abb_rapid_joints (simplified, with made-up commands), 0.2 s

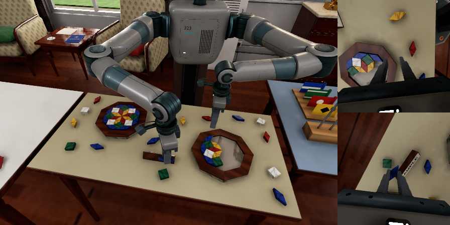R joints 90 27 -94 80 -89 87 -51, 699 -155 74, 0 0 -100, -97 -24 0, 23. L joints 93 26 -97 117 -91 83 -10, 501 58 70, 0 0 -100, -98 21 -1, 40. Torso joints 641. Base. Camera 1112 -145 695, -73 0 -68, -1 100 1
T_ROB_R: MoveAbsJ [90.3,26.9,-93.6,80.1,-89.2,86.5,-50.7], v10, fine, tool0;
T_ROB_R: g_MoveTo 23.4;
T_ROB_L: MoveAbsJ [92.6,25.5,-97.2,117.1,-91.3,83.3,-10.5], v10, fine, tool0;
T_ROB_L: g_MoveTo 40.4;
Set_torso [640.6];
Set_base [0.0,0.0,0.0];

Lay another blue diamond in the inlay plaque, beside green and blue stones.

T_ROB_R: MoveAbsJ [90.3,18.3,-94.0,74.8,-88.7,86.2,-48.0], v300, fine, tool0;
T_ROB_R: g_MoveTo 1.0;
T_ROB_L: MoveAbsJ [92.3,25.5,-97.4,121.6,-92.1,83.3,-1.9], v100, fine, tool0;
Set_torso [642.7];
Set_base [-0.1,0.0,0.0];
